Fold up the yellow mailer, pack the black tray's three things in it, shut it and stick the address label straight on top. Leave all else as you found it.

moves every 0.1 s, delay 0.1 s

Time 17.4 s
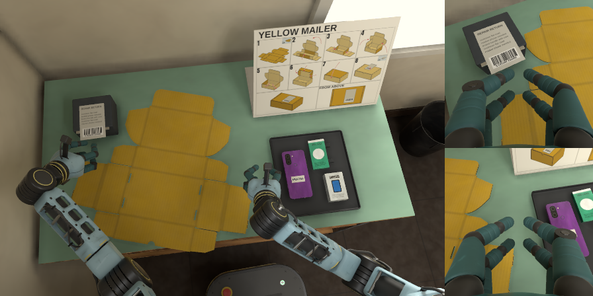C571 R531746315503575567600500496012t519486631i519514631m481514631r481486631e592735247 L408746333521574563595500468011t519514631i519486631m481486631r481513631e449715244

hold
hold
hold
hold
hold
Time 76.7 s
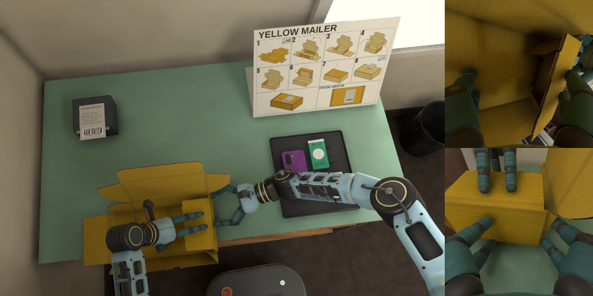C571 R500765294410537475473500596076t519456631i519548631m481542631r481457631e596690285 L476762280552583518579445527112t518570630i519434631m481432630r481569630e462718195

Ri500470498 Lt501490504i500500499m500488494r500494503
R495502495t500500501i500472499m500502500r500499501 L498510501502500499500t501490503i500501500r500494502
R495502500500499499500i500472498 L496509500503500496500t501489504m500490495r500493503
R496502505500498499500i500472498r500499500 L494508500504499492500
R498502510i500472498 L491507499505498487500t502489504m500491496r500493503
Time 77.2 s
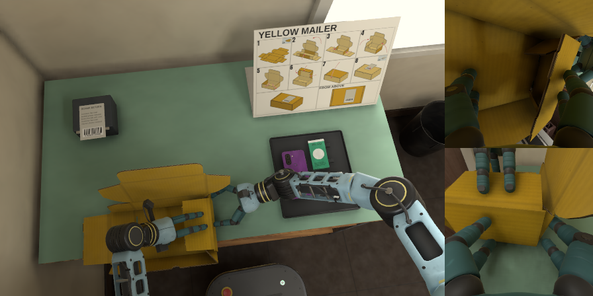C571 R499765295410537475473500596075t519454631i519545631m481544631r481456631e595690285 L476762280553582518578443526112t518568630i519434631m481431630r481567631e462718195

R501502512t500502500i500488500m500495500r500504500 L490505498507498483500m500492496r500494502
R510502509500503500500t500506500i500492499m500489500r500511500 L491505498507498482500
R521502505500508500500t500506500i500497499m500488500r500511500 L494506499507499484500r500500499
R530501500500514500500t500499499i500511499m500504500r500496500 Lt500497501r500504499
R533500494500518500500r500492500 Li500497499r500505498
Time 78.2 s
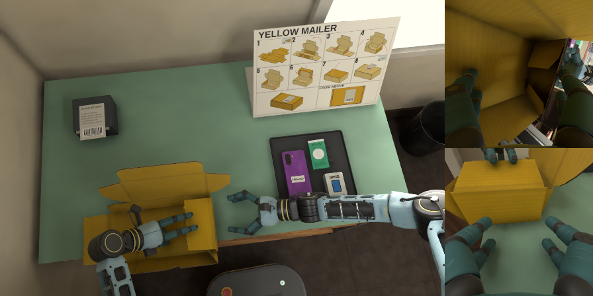C571 R515766286407538502502500600073t519455631i519544631m481544631r481456631e627701271 L472760279567570525565429525112t519564632i519435631m481435631r481566631e462718195

R504497442500511501500 Lt500501500m500487493
R499496453500509500500
R496496465500507500500 L502510501
R495497480 Lm500487494
hold
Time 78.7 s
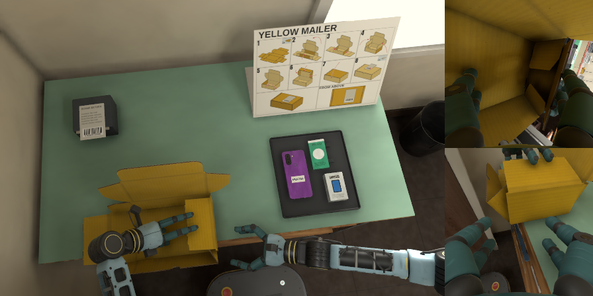C571 R516764265408538514515500599073t519455631i519544631m481544631r481456631e634713244 L472760279567570526565428525112t519567631i519435632m481434631r481566631e463718194

Li500496498
Lt500498501
Li500495498
hold
R499501501 Lt500497501
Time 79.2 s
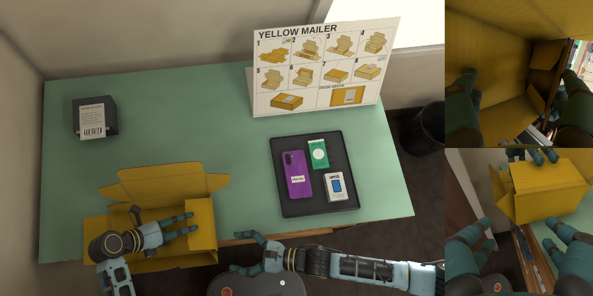C571 R515764264409538515516500599073t519455631i519544631m481544631r481456631e634713242 L472760279567570525565428525112t519567631i519435631m481434631r481566631e463718194

hold
R498502502
R497502502 Li500495498
hold
hold
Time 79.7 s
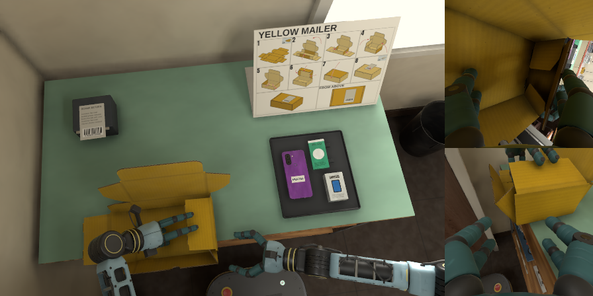C571 R515764263408537515516500599073t519455631i519544631m481544631r481456631e634714242 L472760279567570526565428525112t519566631i519434631m481434631r481566631e463718194

hold
R487503499500503500500t500503500i500498500m500498500r500502500 Li500494498
R477505498500505500500t500506500i500489500m500490500r500510500
R470507501500506500500t500502500i500498500m500498500r500502500
R470506507500506499500t500509499i500486499m500486499r500514499
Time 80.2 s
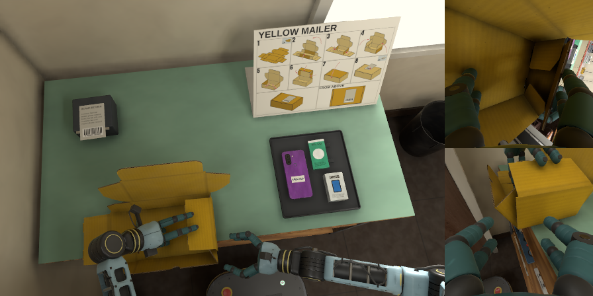C571 R511765263409537518519500598065t519459631i519540631m481540631r481460631e631716239 L472759279567570526565428525112t519566631i519434632m481434631r481566631e463718194

R477504517t500499500i500503500m500503500r500497500
R485502526 Li500494497
R492501528t500495500 Lm500487495
R494501525t500497500 Lt500498500
R496501517
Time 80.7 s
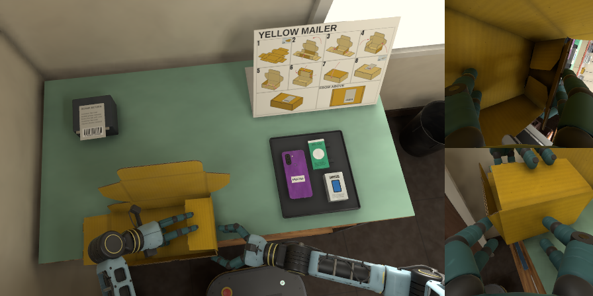C571 R503766271410537521523500597070t519455631i519541631m481541631r481459631e622719241 L472759279567570525565428525112t519566631i519433631m481434632r481566631e463718194

Rt500502500
Rt500505500
Rt500503500i500497500m500497500r500503500 Lt500498501m500488492
Rt500509500i500486499m500486499r500515499 Lm500488492
Rt500516500i500476497m500476497r500525497 Li500497498
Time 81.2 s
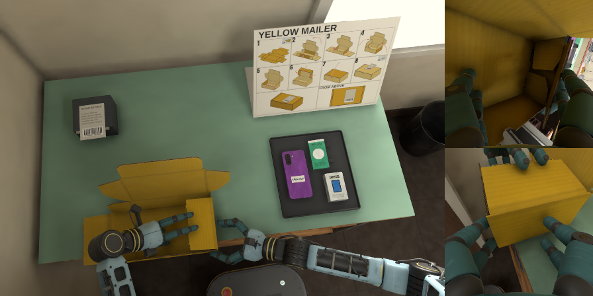C571 R503766273410537521523500597067t519455631i519538631m481538631r481459631e621719243 L472759279567570525565429525112t519566631i519433631m481434633r481566631e462718195

Rt500517499i500477496m500477496r500525496 Lm500488491
R499501503500501500500t500517498i500482496m500482496r500524495
R498501503500499500500t500507499i500492498m500496499r500511498 Li500496499
R495500504500494500500t500497500i500501500m500509502r500497500 Lm500487493
R492500505500488500500t500492501i500505501m500514503r500491501 Lt500497501m500487494
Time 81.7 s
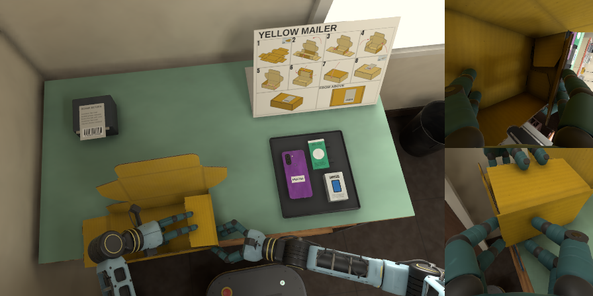C571 R503766273409537520522500598043t519466630i519525629m481518628r481471630e621718244 L472760279567569527565428523112t519566631i519433630m481433629r481566631e463719194

R490499506500482500500t500490500i500508501m500514502r500490500 Lm500488495
R490499506500478500500t500489500i500517502m500517501r500488500 Lt499498502i500497500m500489496
R493500506500475499500t500495500i500521502m500516501 Li500499501
R497501507500474498500t500499500i500520502 Li500502501m500493497
R502501507500474498500t500502500i500517502e460443563 Li500504502m500494498
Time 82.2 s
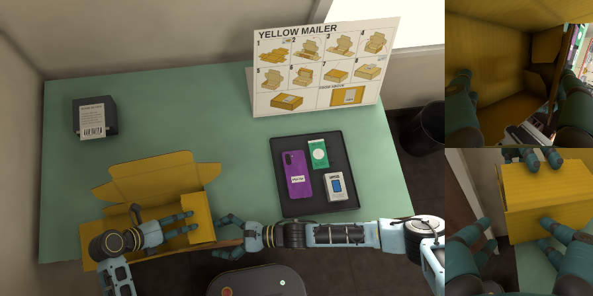C571 R502766274407535496496500600071t519455631i519541629m481540631r481457631e616703273 L472759280566571527567429523112t518566632i519428629m481429628r481566631e462718194

R503501510500476498500m500503500 Lt500498500i500506502m500495498
R501501515500482498500i500509501 Li500506503m500495499
R497500519500491498500i500506501 Li500507503m500495499
R492500520500501498500i500504501 Li500504501m500496499
R490500519500510498500i500501501 Li500501500m500496499
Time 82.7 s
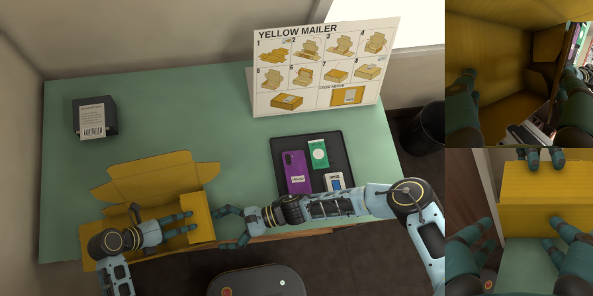C571 R503766280409536478477500597078t519456631i519551631m481543631r481456631e606692284 L471759280566571525567430523112t518566631i519434632m481431630r481566631e462718195

R492500518500516499500i500500501
R495500519500518499500i500498500 Lt501498500m500496498
R495500526500515499500t500506501i500494499 Lm500497498
R493500533500511499500t501510502i500494499 Lm500498499
R491500541t501515503 Lt500499501m500498499
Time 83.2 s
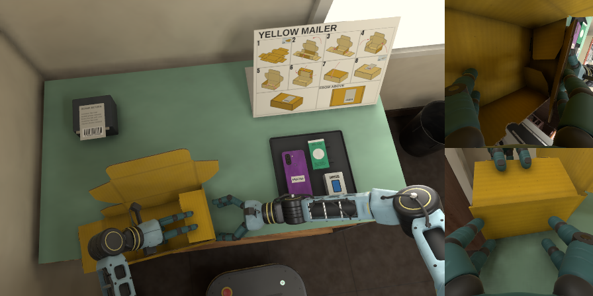C571 R503766289407537496495500600085t518445629i519546631m481543631r481456631e609695281 L472760280566571525567429523112t519566631i519435631m481434631r481566631e462718195

R490501542t501518503i500498500 L503510498
R490501538500501500500t501519502
R490501531500496500500t501519501i500499500 Li500497499m500491497r500499501
R490501522500489499500t501519501 Li500495498m500489496r500498501
R490500514500484499500t501518500 Lm500487495
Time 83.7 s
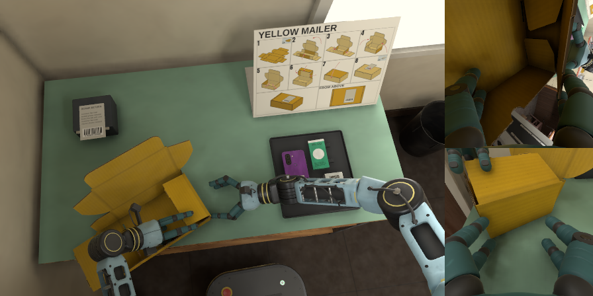C571 R500766302407536493493500600076t519452631i519544631m481543631r481456631e601692284 L472760280567569526565428523111t519566631i519439633m481440634r481567631e463718195

R490500509500483499500t500517500e460500493 Li500492497m500485494
R492500502500485499500t500515499e470505490 Lt499499500i500491497m500483493
R497500490500491498500e493503497 Li500491497m500482493
R500500481 Li500490497m500481492
R502500476 Lt499498501i500489496m500480491
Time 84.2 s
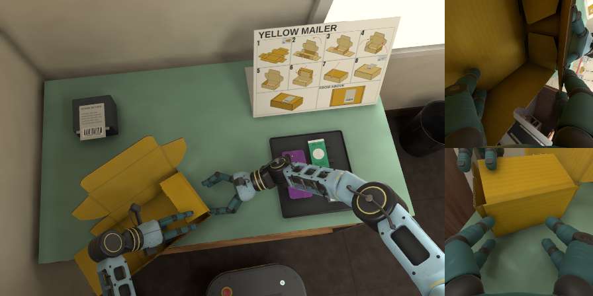C571 R497766302411537474472500596066t519462631i519544631m481543631r481456631e587691283 L472760280568568527565427523112t519567631i519438633m481441634r481566631e463718195

R502500476500500500500t500504499 Li500488495m500479490
R502500477t500497500 Lm500478489
R501500482t499493501 L502510496499500498500i500488495m500478489
R499500488t499490501 L504511497497500502500i500487495m500477488
Rt500488501 L506513497496501506500t500498501i500487494m500476487
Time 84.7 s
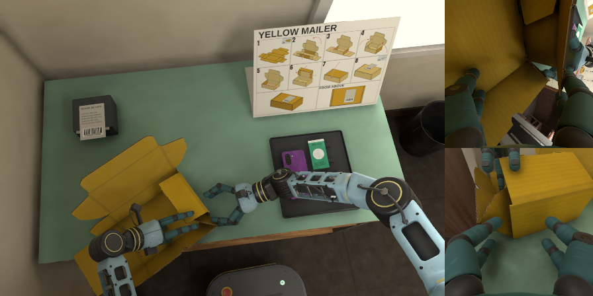C571 R498766293411537474472500596060t518467631i519544631m481543631r481456631e595690285 L473760280567570526566428523112t518566631i519437632m481439633r481566631e463718194

Rt500488500 L508514497494501511500t501498501i500487494
Rt500489500 L509515497494501513500i500486493m500476487
Rt500491500 L507515497495501511500m500475486
L505514496496501508500
Rt500495500 Li500488494m500476487
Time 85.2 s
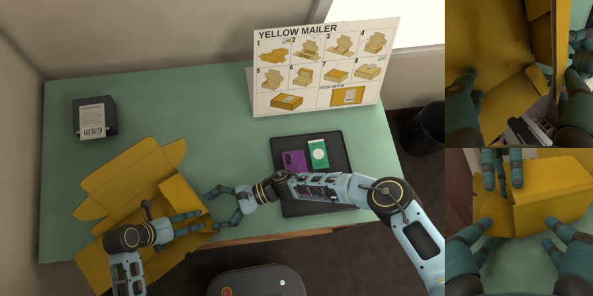C571 R499766293411537474472500596073t518455631i519544631m481543631r481456631e595690285 L476762281553582521578443525112t519570630i519433631m481435631r481566631e463718194

Lt499493502m500477487
Rt500498499 Lt499491503i500491495m500478488
Lt499490503i500493496
Lt499489504i500494497
Rt500499500 Lt499489504i500496498m500480489
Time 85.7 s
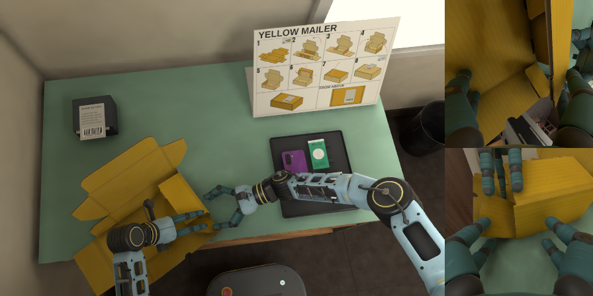C571 R498766293411537474472500596074t518454631i519544631m481543631r481456631e595690284 L476762280552583520579444526112t519570629i519427628m481432630r481566631e463718195

Rt500500501 Lt499488505i500499500m500481490
R498500499 Lt498487505i500500501m500482490
R498500498t500501500 Li500503502m500482490
Lt498486505i500507503m500483490
R497500498t500501500 L498511496t499485506i500508503
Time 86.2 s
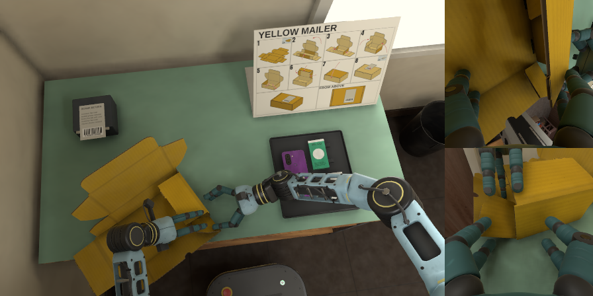C571 R499766293411537474472500596073t519455631i519544631m481543631r481456631e595690285 L476762280552583520579445526112t518570629i519427628m481432630r481566631e462718195

Lt499484506i500508503
Li500504502m500484491
R498500499 Lt499483506i500501501
Rt500503500i500496500m500497500r500505501 Lm500485491
R506499503t500512500i500488500m500488500r500513501 Lt499482506
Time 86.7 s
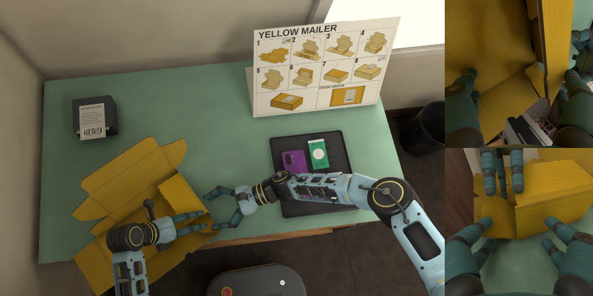C571 R498766292411537474472500596071t519456631i519544631m481543631r481456631e595690285 L476762280552583520579444526112t518569630i519434631m481431630r481566631e462718195

R514498508i500488500r500513500 Lm500486492
R523494508t500512500i500488500m500488500r500512500 Lt499482506
R527490503t500511500i500488500m500488500r500512500 Lt499481505m500486493
R530481490t500506499i500492499m500492499r500508499 Lm500487493
R531471477t500502500i500498500m500497500r500502500 Lt499481505m500487494
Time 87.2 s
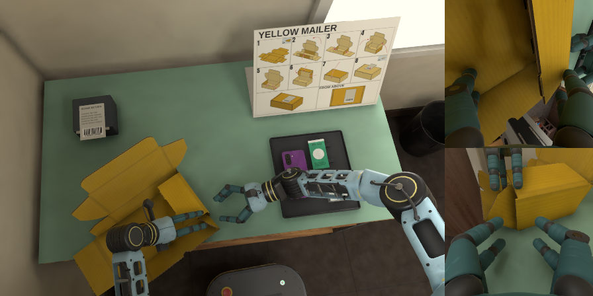C571 R506764294411538474472500596039t519473631i519528631m481528631r481473631e601688286 L476762280553583520579444526112t518568631i519434631m481431630r481566631e463718195

R522466471504499498500t500506499i500491498m500491498r500509498 L498506497t499481505m500488494
R508466473509497497500t500516495i500477492m500477492r500523492 L497500497t499481505m500489495
R494473478514495495500t500503499i500496499m500496499r500504499 L496493498t499481505m500490495
R485481481518494493500t500497502i500504502m500505502r500495502 L496487499m500494497
R482488483521493492500t500492503r500488504 L495479500m500507503
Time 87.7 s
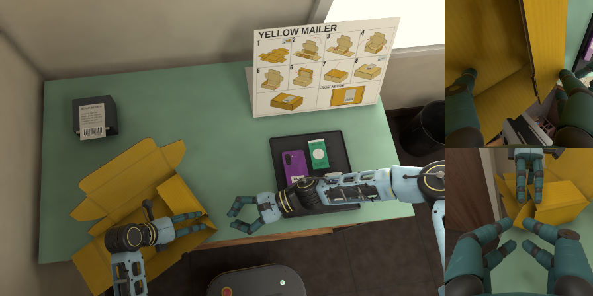C571 R512752285413544476470491595015t519483629i519514628m481514628r481487628e616678289 L476760280553582520578443526111t518561633i519434631m481422625r481566631e462718194

R481492483522493492500 L494473500t500491503m500511506
R481494484522493492500 L492468498500500499500t501498501m500511505
R481495484522494492500 L492467496501499496500t501504500m500507503
R481496484522494492500 L493471495503498490500t501512497
R481497484522494492500 L494477495506497484500t500513496
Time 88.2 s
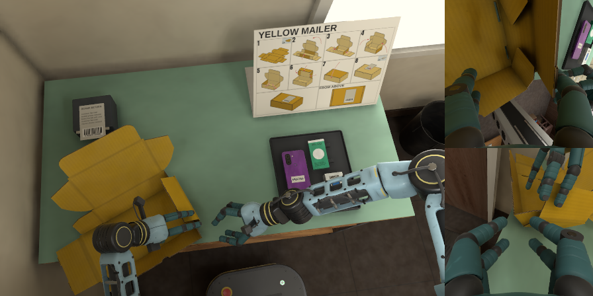C571 R504749278421560485458466585029t519477631i519522631m481523631r481477631e609670293 L473749280555581521577441526103t518553636i519434631m481433631r481566631e460717195

R483497485519495493500 L495484495508497480500t500511496
R486498488516496494500 L496488495509497478500
R491499491512497495500 L496491495509496477500
R494499494508498497500 L497493495508496477500
R497499496505499498500 L498495495508496479500
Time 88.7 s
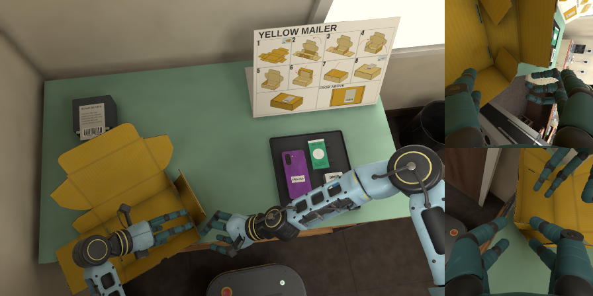C571 R497748274428569496449452571030t519477631i519522631m481523631r481477631e596664294 L471742278574559532555419521112t518566631i519434631m481433631r481566631e463718193

L499496496507497482500
L500497497505498487500e501500497
L501498498503499491500e495498496
L501499498502499495500
R501500499
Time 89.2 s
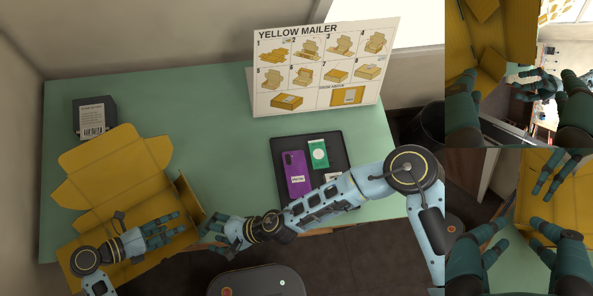C571 R497748273429570498448450570030t519477631i519522631m481523631r481477631e593663294 L470740277584538538534407516112t518566631i519434631m481433631r481566631e466719192

hold
hold
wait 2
R502500499
R503499499
R504499499
